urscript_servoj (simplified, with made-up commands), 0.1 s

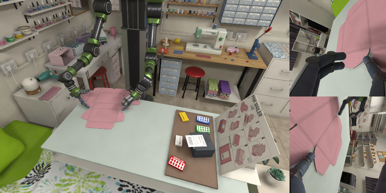R joints 8 36 50 30 -80 -83, 727 -127 379, 31 89 -34, 10 32 94, 126, tips 0 -62 145, 12 104 128, -12 104 128. L joints 5 18 78 32 -79 -30, 717 131 384, 77 -55 -32, -44 -11 -89, 43, tips 0 68 146, 12 8 133, -12 8 133. Torso joints 617. Base. Camera 1513 447 1156, -76 -15 -63, -21 98 2
right: servoj([0.1401, 0.6219, 0.8739, 0.5239, -1.3964, -1.4496])
right: rq_move(0)
right: set_thumb([0.000, -0.062, 0.145])
right: set_index([0.012, 0.104, 0.128])
right: set_middle([-0.012, 0.104, 0.128])
left: servoj([0.0834, 0.3114, 1.3545, 0.5573, -1.3821, -0.5240])
left: rq_move(168)
left: set_thumb([0.000, 0.068, 0.146])
left: set_index([0.012, 0.008, 0.133])
left: set_middle([-0.012, 0.008, 0.133])
set_torso([0.617])
set_base([0.000, 0.000, 0.0000])

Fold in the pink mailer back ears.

right: servoj([0.1413, 0.4929, 1.0798, 0.5151, -1.4380, -1.3444])
right: set_thumb([0.000, -0.074, 0.143])
left: servoj([0.0986, 0.3165, 1.3473, 0.5608, -1.3885, -0.5377])
left: rq_move(170)
set_base([0.000, 0.000, -0.0001])
